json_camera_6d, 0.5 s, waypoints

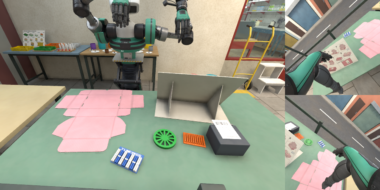R -87 -365 665, -1 85 52, -6 52 -85, 96, tips 15 -12 123, 21 106 124, 4 106 125, -13 107 122, -28 104 102. L 223 -381 818, 0 85 52, 5 -52 85, 96, tips 15 12 123, 21 -106 124, 4 -106 125, -13 -107 122, -28 -104 102. Base. Camera 1297, 1 -85 -53
{"right": {"position": [-0.087, -0.365, 0.665], "rotation": [0.998, 0.040, -0.051, -0.064, 0.522, -0.851], "gripper": 0.096, "thumb": [0.015, -0.012, 0.123], "index": [0.021, 0.106, 0.124], "middle": [0.004, 0.106, 0.125], "ring": [-0.013, 0.107, 0.122], "little": [-0.028, 0.104, 0.102]}, "left": {"position": [0.223, -0.381, 0.818], "rotation": [-0.998, -0.027, 0.048, 0.055, -0.522, 0.851], "gripper": 0.096, "thumb": [0.015, 0.012, 0.123], "index": [0.021, -0.106, 0.124], "middle": [0.004, -0.106, 0.125], "ring": [-0.013, -0.107, 0.122], "little": [-0.028, -0.104, 0.102]}, "base": [0.000, 0.000, 0.000]}

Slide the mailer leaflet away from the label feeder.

{"right": {"position": [-0.088, -0.356, 0.659], "rotation": [0.998, 0.040, -0.051, -0.065, 0.529, -0.846], "gripper": 0.096, "thumb": [0.015, -0.012, 0.123], "index": [0.021, 0.106, 0.124], "middle": [0.004, 0.106, 0.125], "ring": [-0.013, 0.107, 0.122], "little": [-0.028, 0.104, 0.102]}, "left": {"position": [0.223, -0.374, 0.812], "rotation": [-0.998, -0.028, 0.048, 0.055, -0.529, 0.847], "gripper": 0.096, "thumb": [0.015, 0.012, 0.123], "index": [0.021, -0.106, 0.124], "middle": [0.004, -0.106, 0.125], "ring": [-0.013, -0.107, 0.122], "little": [-0.028, -0.104, 0.102]}, "base": [0.000, -0.001, 0.004]}
